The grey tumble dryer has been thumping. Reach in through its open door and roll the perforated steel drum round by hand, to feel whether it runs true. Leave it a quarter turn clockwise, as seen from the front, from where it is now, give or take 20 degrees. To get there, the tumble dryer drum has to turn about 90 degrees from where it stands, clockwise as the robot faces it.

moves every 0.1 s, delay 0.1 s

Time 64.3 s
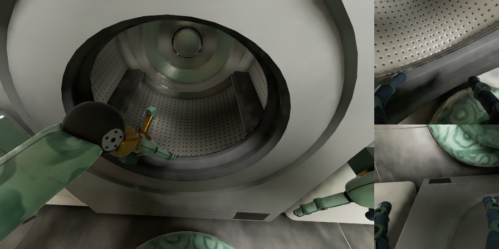C546 R550563273500600499400500504083t500450596i500549597e602498245 L483574310525585545585503447061t500536597i500465597e438532237 E503546

L495500525509504515500
L494498525510503514500
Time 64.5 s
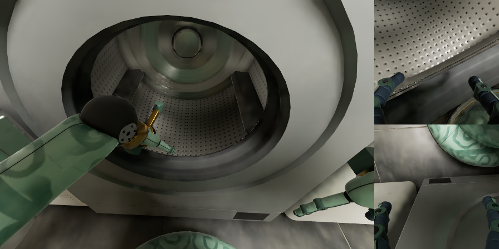C546 R550563273500600499400500504083t500450596i500549597e602498245 L482574316516585551582517445062t500536597i500464597e439533242 E503546

L494497525511502514500
L494496524511502514500
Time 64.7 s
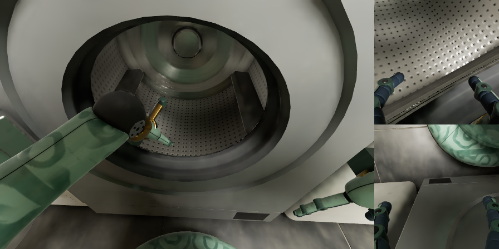C546 R550563273500600499400500504083t500450596i500549597e602498245 L480573322508582557578530446062t500536597i500464597e441534245 E503546

L493496524512501513500
L492496523513500513500
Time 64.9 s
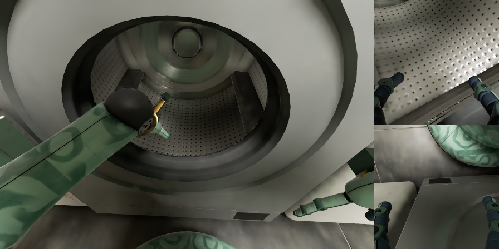C546 R550563273500600499400500504083t500450596i500549597e602498245 L478573327500577564574543448062t500536597i500464597e443534248 E503546

L492495523513500512500
L491495522514500511500e503501511
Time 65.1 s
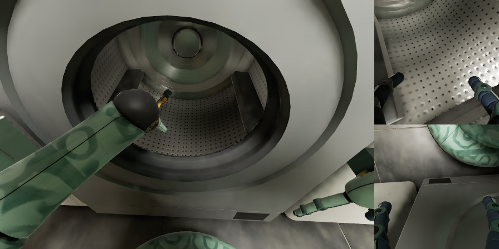C546 R550563273500600499400500504083t500450596i500549597e602498245 L477571333493570572569555453062t500536597i500464597e445535250 E503546

L490496522515500511500
L488497522515499511500
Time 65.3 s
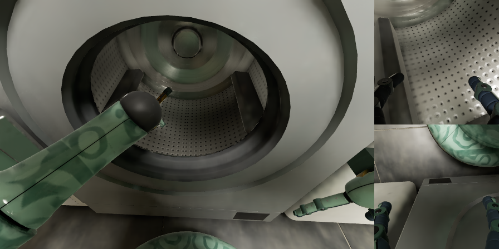C546 R550563273500600499400500504083t500450596i500549597e602498245 L474571338488560579564566460062t500536597i500464597e445535252 E503546

L486497521514498510500
L484498520514496510500
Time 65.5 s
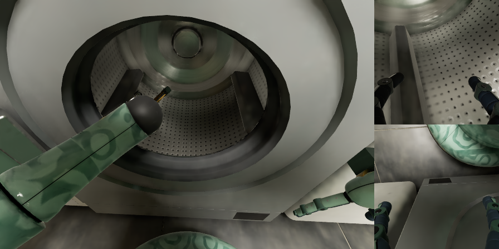C546 R550563273500600499400500504083t500450596i500549597e602498245 L471570343482550585559575469062t500536597i500464597e447535254 E503546

L482500519514494509500
L482503516512491508500
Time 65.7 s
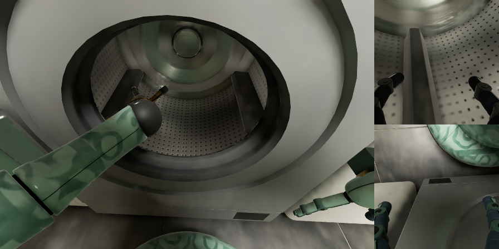C546 R550563273500600499400500504083t500450596i500549597e602498245 L467570347475539589554581480062t500536597i500464597e449535256 E503546

L483505513510489507500
L487504508507491505500
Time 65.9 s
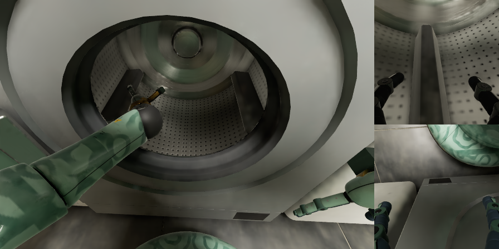C546 R550563273500600499400500504083t500450596i500549597e602498245 L463571350465530589551586491062t500536597i500464597e451535260 E503546

L492503504504494503500
L496501501502496501500
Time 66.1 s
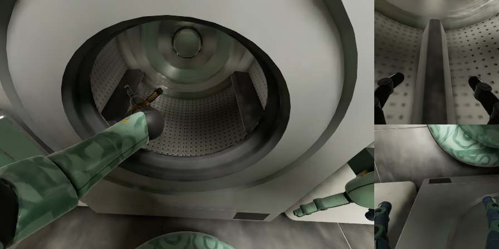C546 R550563273500600499400500504083t500450596i500549597e602498245 L461572351460527588549587496062t500536597i500464597e453535262 E503546

hold
hold
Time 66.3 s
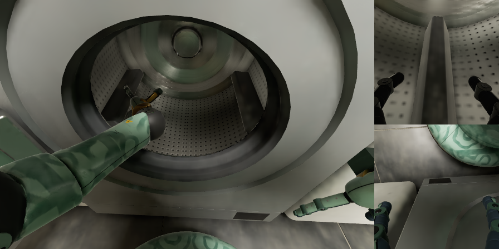C546 R550563273500600499400500504083t500450596i500549597e602498245 L461572352459526587549587497062t500536597i500464597e453535262 E503546

hold
L497501502500498501500t500495500i500507500
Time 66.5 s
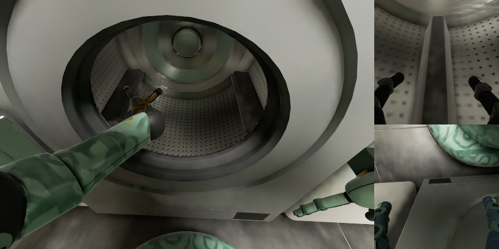C546 R550563273500600499400500504083t500450596i500549597e602498245 L461572352459526587549587497062t500536597i500464597e453535262 E503546

L494503504501496502500t500484499i500522498
L491505506503493502500t500496500i500502500
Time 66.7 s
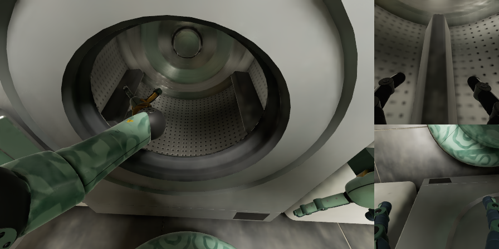C546 R550563273500600499400500504083t500450596i500549597e602498245 L460573352456525586548588499048t500530597i500471597e454535264 E503546

L488507506503489503500t500485498i500521496
L486508503503487503500t500504500i500496500
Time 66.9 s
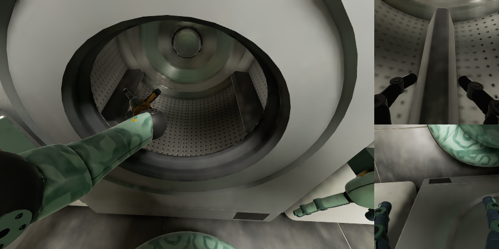C546 R550563273500600499400500504083t500450596i500549597e602498245 L457574354448522583546589505038t500526596i500476597e456534268 E503546

L486507499503486502500t500503500
L489505497502488502500t500504500i500492501
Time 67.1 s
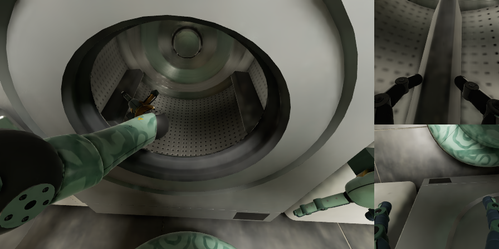C546 R550563273500600499400500504083t500450596i500549597e602498245 L454576354440519577543589512039t500527596i500477596e459532272 E503546

L492502496501492502500t500501500i500496500
L493496496501495503500i500498500
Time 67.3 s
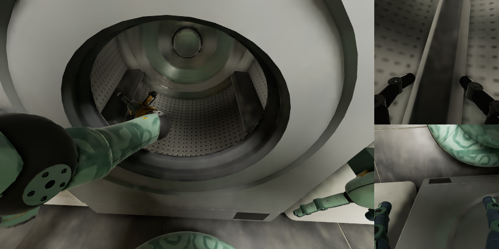C546 R550563273500600499400500504083t500450596i500549597e602498245 L452577353434517573541590515043t500528596i500474597e461531275 E503546

L494490497501496505500
L492483497500495510500
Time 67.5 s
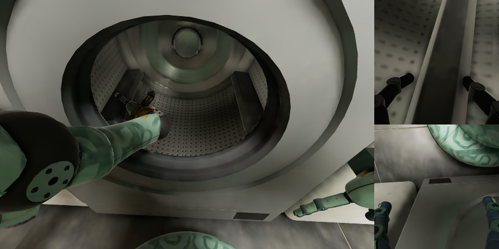C546 R550563273500600499400500504083t500450596i500549597e602498245 L451575352432514572537591517048t500532596i500473596e461532274 E503546

L489476496499494514500t500495500
L489471495499493516500t500492500
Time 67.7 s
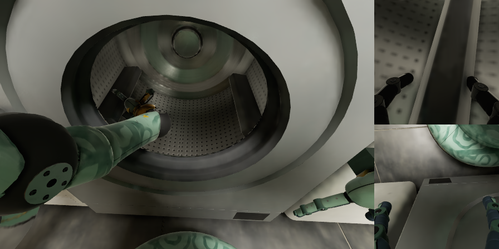C546 R550563273500600499400500504083t500450596i500549597e602498245 L449570352427508568527595518050t500534596i500473596e460532273 E503546

L490469495498492516500t500491500
L492467494497492516500t500491500
